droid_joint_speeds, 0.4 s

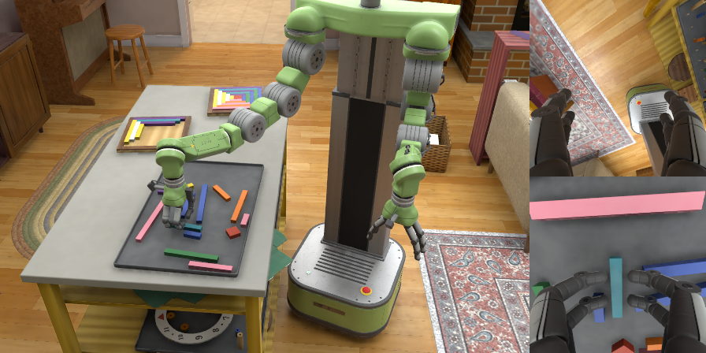R joints 17 43 26 34 133 130 -74, 646 -373 825, 0 0 -100, -98 -18 0, 24, tips 18 -20 131, 18 20 131, -18 20 130, -18 -20 130. L joints 8 -25 92 45 58 -146 129, 473 256 833, 0 1 -100, -19 -98 -1, 126, tips 18 74 147, 18 -74 147, -18 -74 147, -18 74 147. Torso joints 604. Base. Camera 1644 415 1848, -74 -36 -57, -43 90 -2

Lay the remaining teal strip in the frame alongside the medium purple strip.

[0.00, 0.01, -0.08, 0.01, 0.07, -0.10, 0.07, 0.81, 0.000, 0.000, 0.000, 0.000, 0.000, 0.000, 0.000, 0.000, 0.000, 0.000, 0.000, 0.000, 0.00, 0.00, 0.00, 0.00, 0.00, 0.00, 0.00, 0.00, 0.000, 0.000, 0.000, 0.000, 0.000, 0.000, 0.000, 0.000, 0.000, 0.000, 0.000, 0.000, 0.000, 0.000, 0.000, 0.000]
